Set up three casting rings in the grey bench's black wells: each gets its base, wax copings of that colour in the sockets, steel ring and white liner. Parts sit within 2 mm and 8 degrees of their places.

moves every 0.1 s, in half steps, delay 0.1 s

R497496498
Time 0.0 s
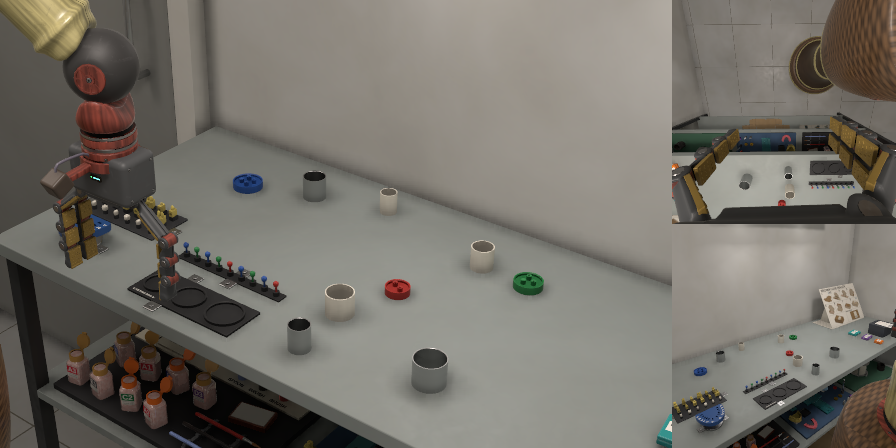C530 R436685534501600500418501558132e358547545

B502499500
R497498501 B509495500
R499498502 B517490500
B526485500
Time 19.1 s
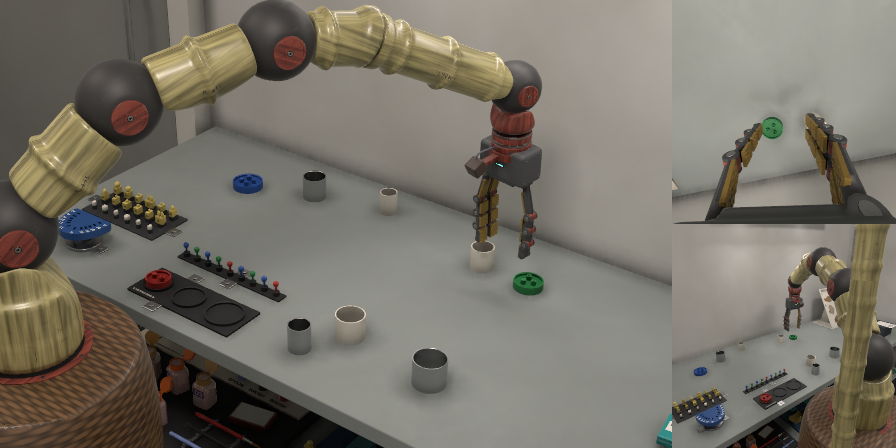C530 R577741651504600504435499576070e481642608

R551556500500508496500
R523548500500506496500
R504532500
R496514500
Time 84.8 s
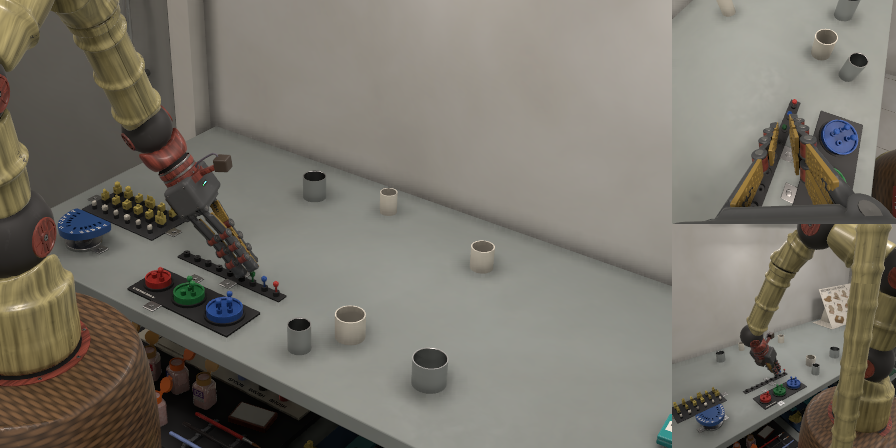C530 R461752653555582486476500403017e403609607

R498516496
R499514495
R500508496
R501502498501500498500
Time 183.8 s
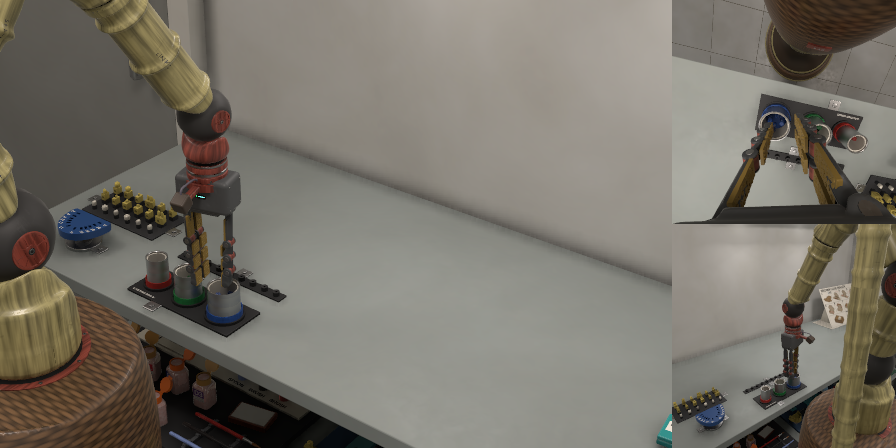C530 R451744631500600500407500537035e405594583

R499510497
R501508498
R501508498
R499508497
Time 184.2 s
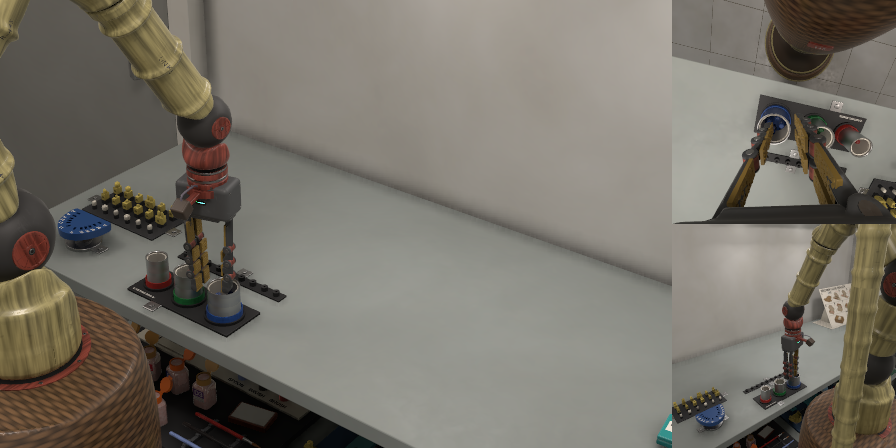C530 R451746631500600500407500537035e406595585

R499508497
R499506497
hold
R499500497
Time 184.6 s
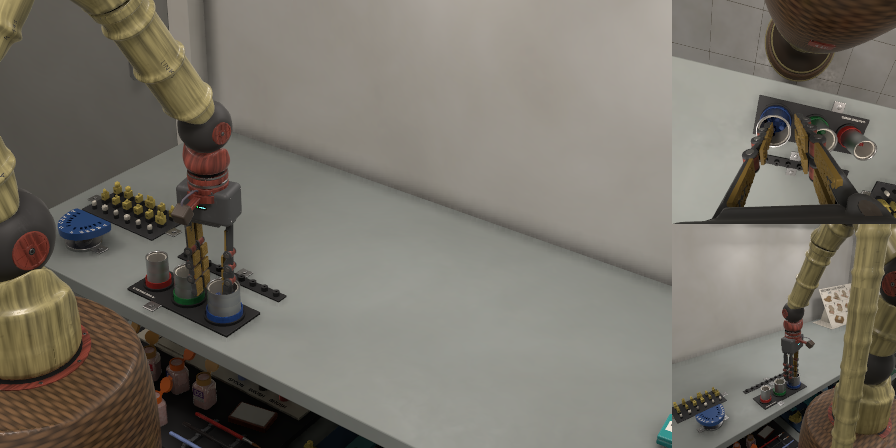C530 R451748631500600500407500537035e407596586

R499500497
hold
R499500497
hold
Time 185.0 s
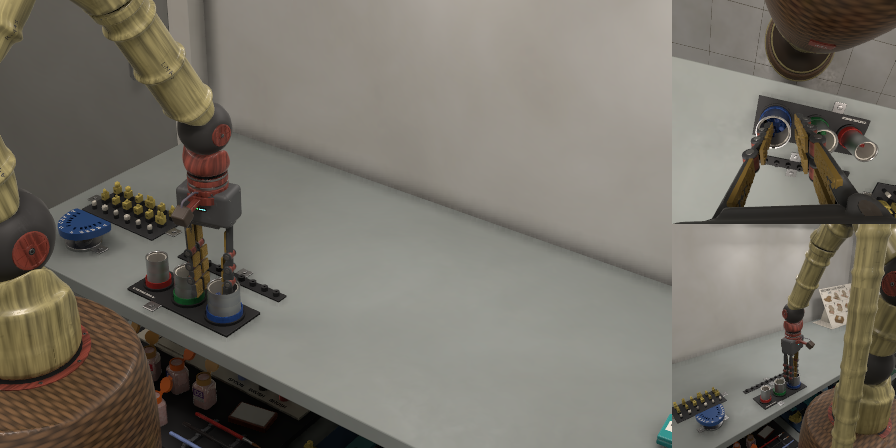C530 R451749631500600500407500537035e407596586

R499500497
hold
hold
hold
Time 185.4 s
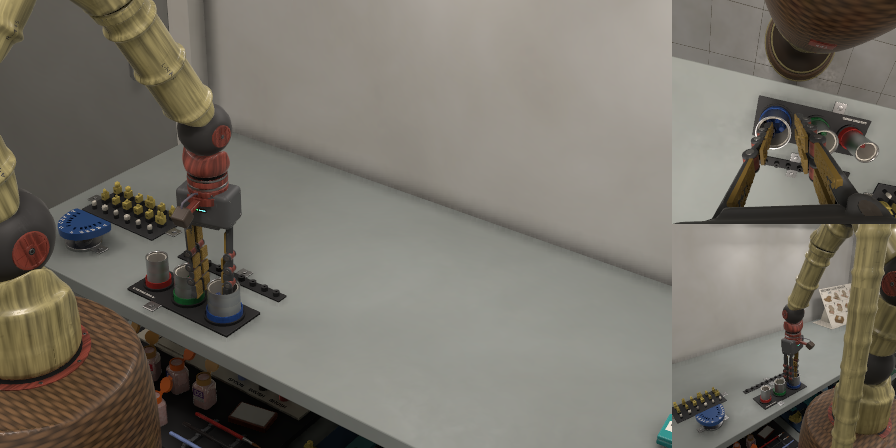C530 R451749631500600500407500537035e407596586

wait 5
R501498498
hold
R503498499
R504498498
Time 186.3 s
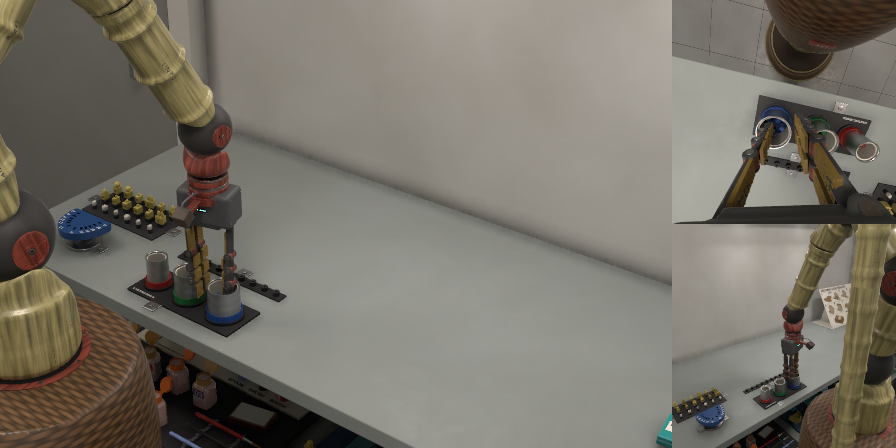C530 R451749631500600500407500537035e408596586

hold
R502498497
hold
R501498498
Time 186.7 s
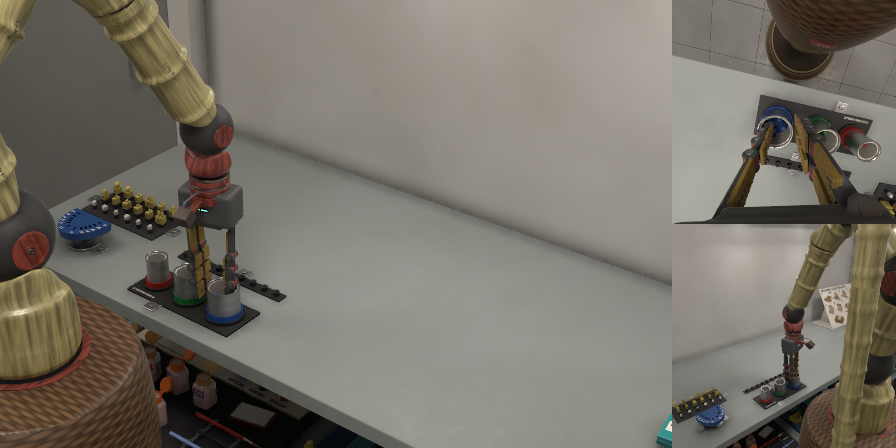C530 R452749631500600500407500537035e408596586

R501494498
R501488498
R499472497
R499460497
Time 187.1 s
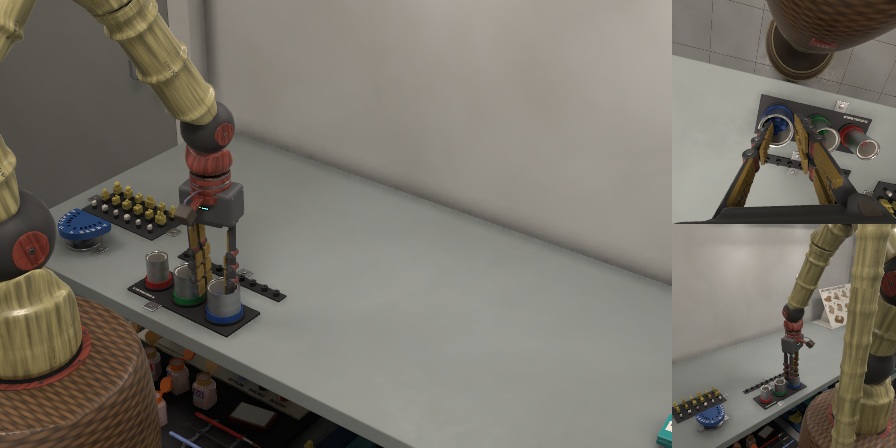C530 R452747631500600500407500537035e407595585

R499468497
hold
hold
hold
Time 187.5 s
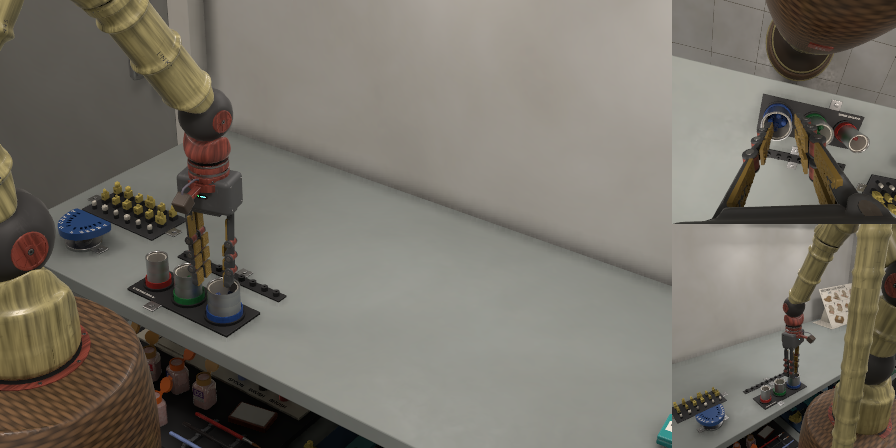C530 R452743630500600500407500537035e405594583

hold
hold
R483490509
R462486524
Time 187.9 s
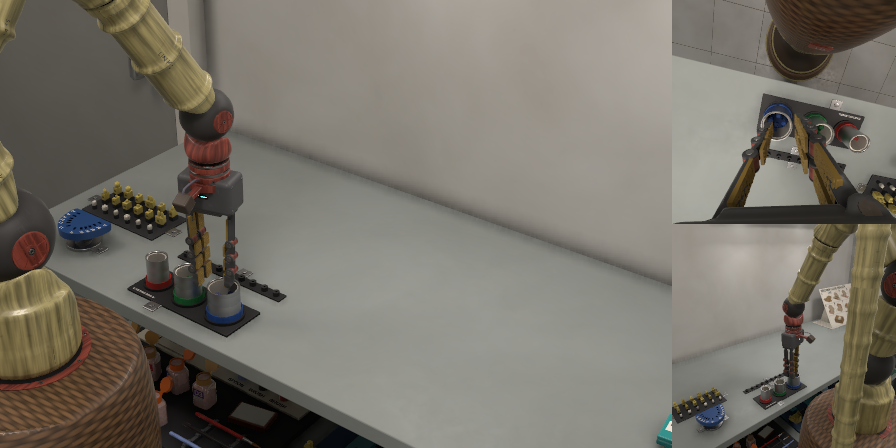C530 R451743631500600500407500537035e404594583

R438488542
R419494554
R409496562
R408498564
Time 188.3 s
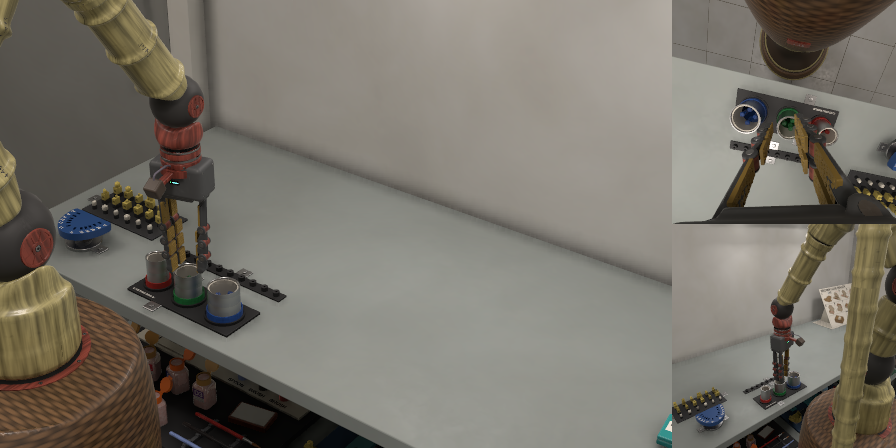C530 R438742640501600499407501537035e401593584

R415498557
R427498548
R449502535
R469506521
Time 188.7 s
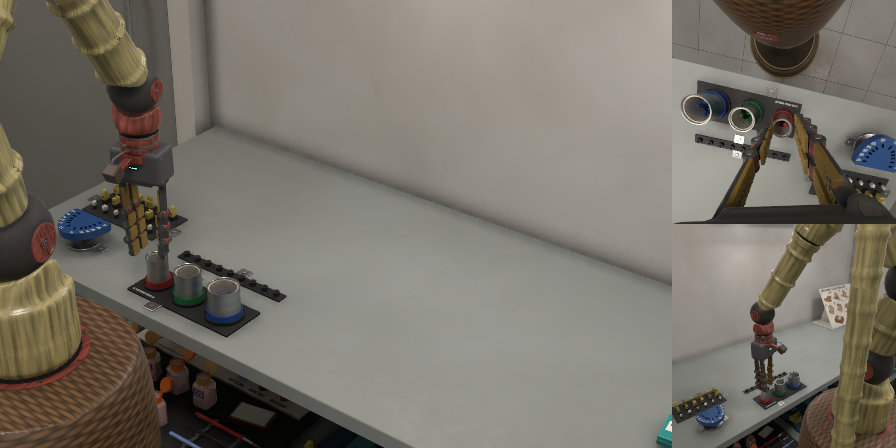C530 R420742653501600499407501537035e397593589

R486504508
hold
R499496497
hold
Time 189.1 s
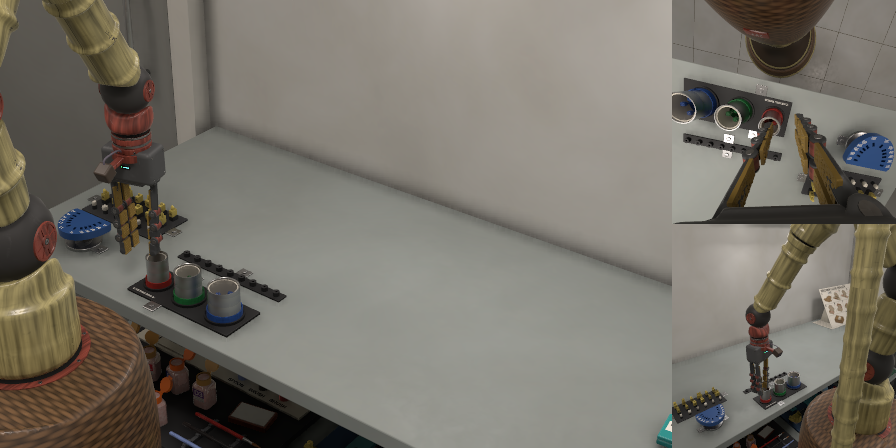C530 R418743654500600500407500537035e397594590

hold
hold
R501500498
R500502500
R500504500
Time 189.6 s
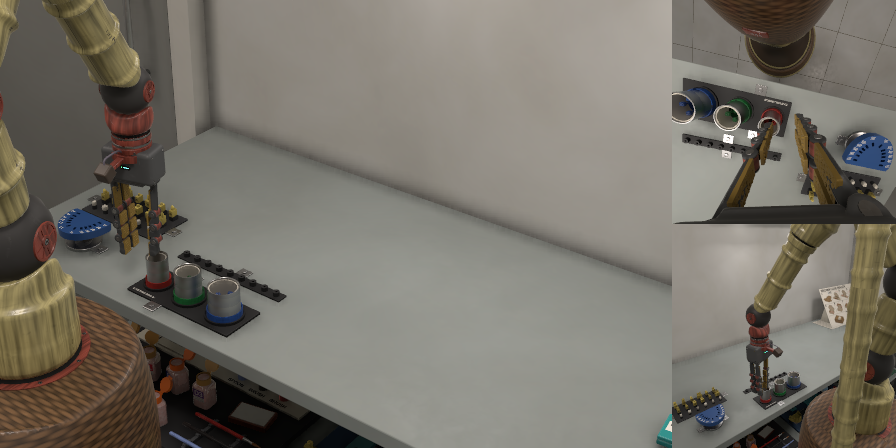C530 R418743654500600500407500537035e397594591

R498506499
R499508497
R499510497
R501510498
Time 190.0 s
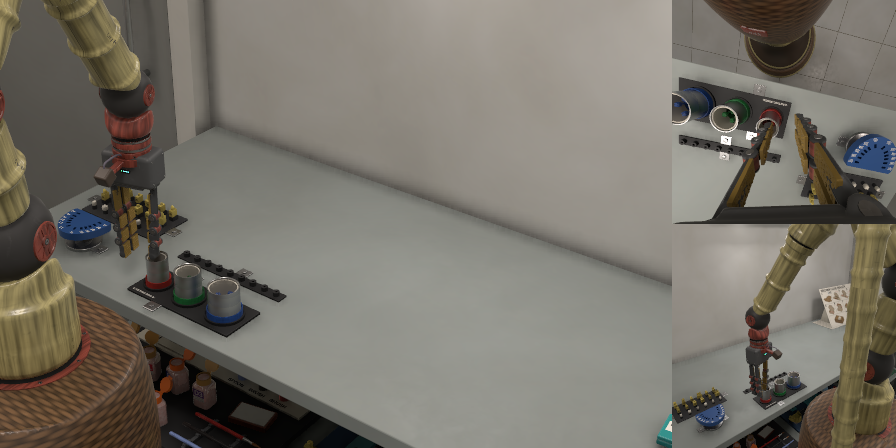C530 R418745655500600500407500537035e397595592

R501508498
R502508497
R500508496
hold
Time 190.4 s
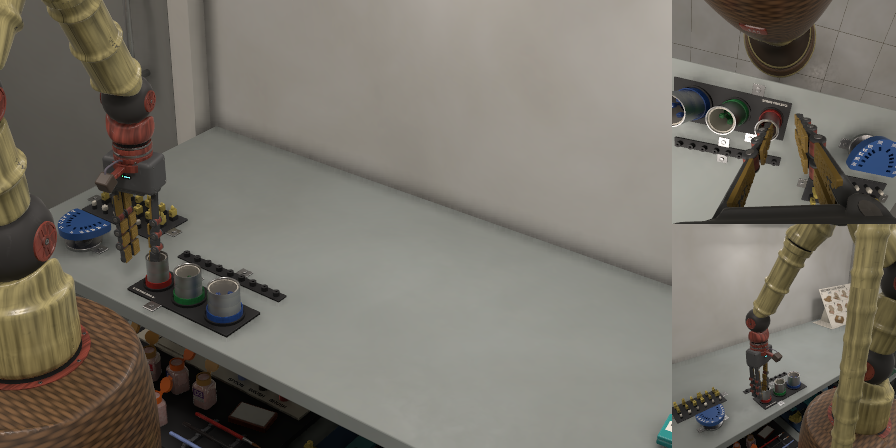C530 R418748655500600500407500537035e398596594

R499500497
R501500498
hold
R501500498
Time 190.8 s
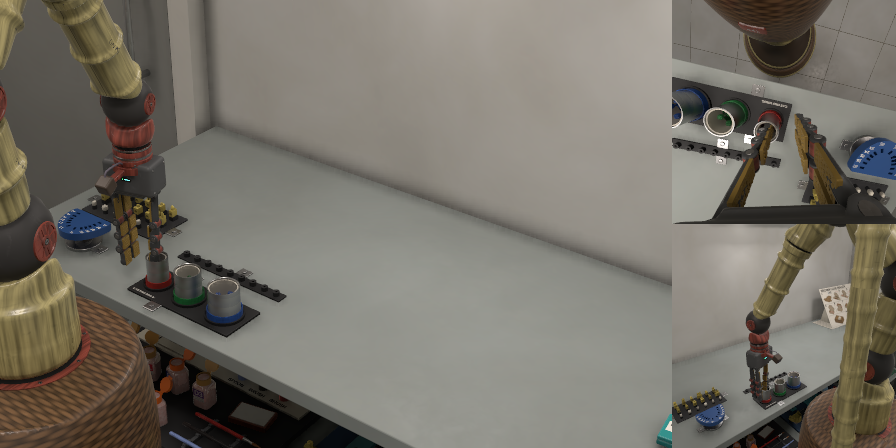C530 R418749655500600500407500537035e398596595

hold
R499500497
hold
hold
hold
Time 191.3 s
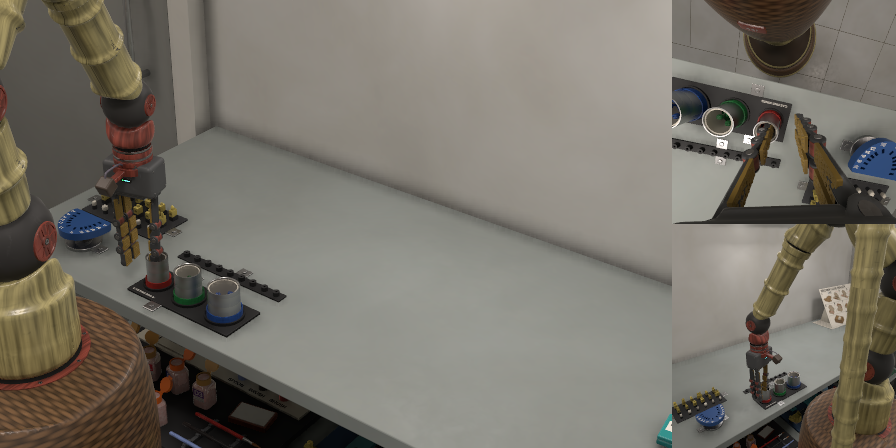C530 R418749655500600500407500537035e399596595

hold
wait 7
R498498499
R497498501
hold
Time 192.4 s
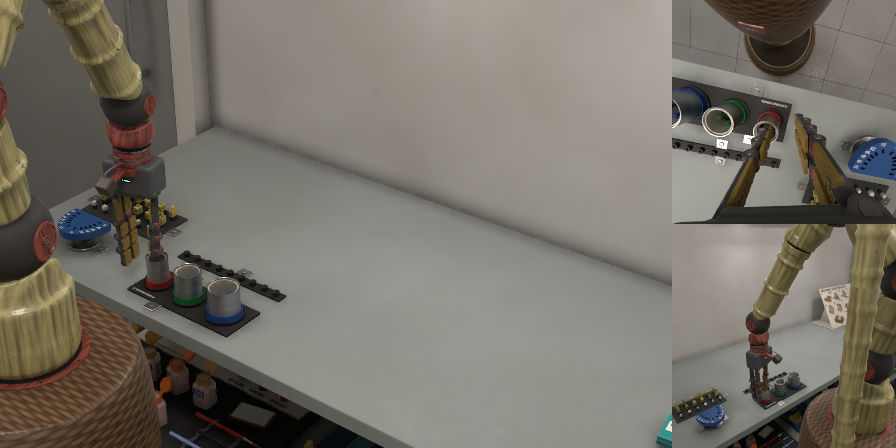C530 R418749655500600500407500537035e398596595

hold
R501496498
R501494498
R501492498
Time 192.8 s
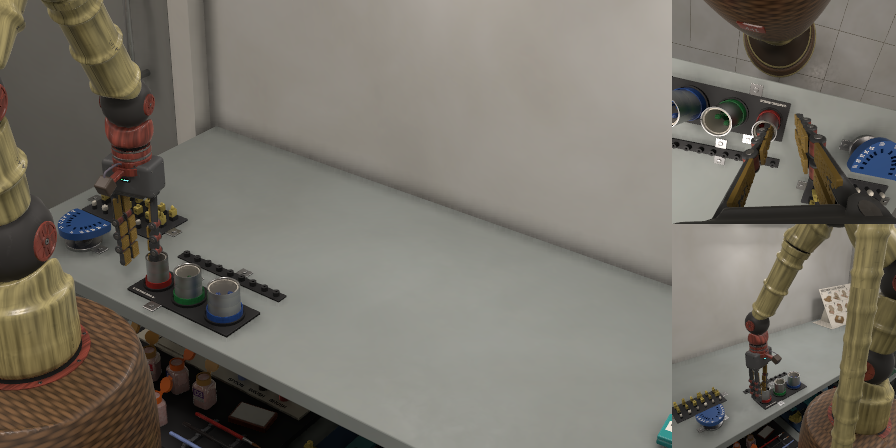C530 R417749655500600500407500537035e398596595

R500488496
R501486494
R503474495
R502464497
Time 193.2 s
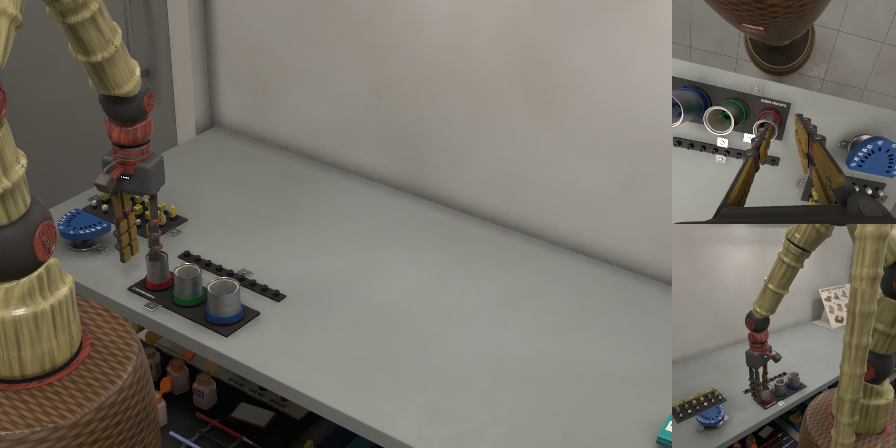C530 R417748655500600500407500537035e398596594

R501472498
R499488497
hold
hold
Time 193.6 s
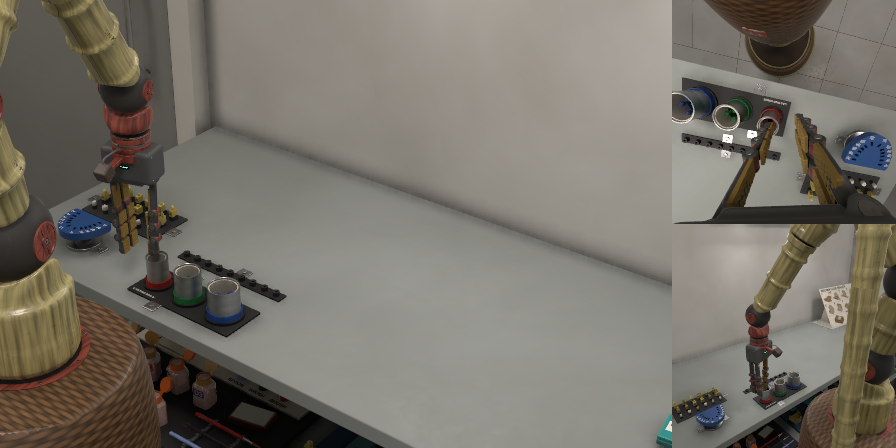C530 R418743655500600500407500537035e397594590

hold
hold
hold
R501488498
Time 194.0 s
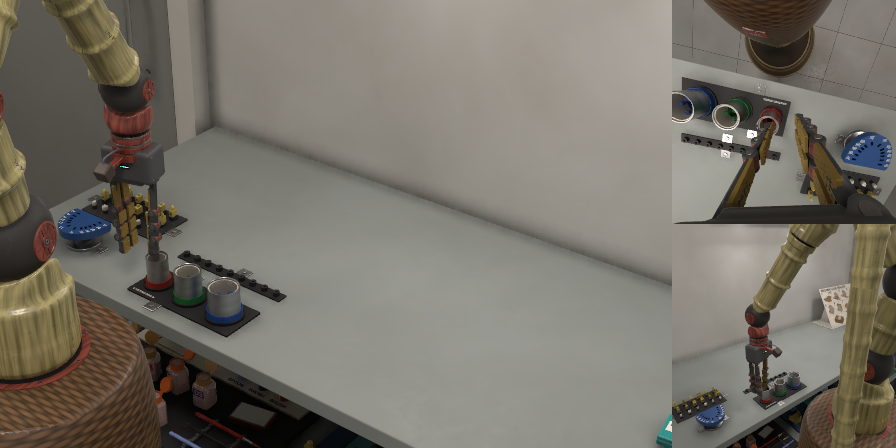C530 R418743655500600500407500537035e397594590

R501474498500500500540
R501454498500500500540
R500440496500500500540
R499426497500500500540
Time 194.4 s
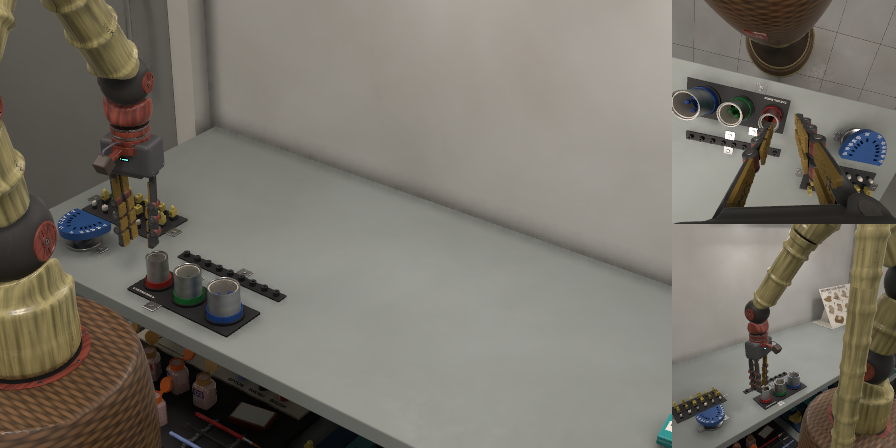C530 R418737655500600500407500537035e395591584

R499422497500500500540
R501432498500500500540
R501450498499500502534
R501474498
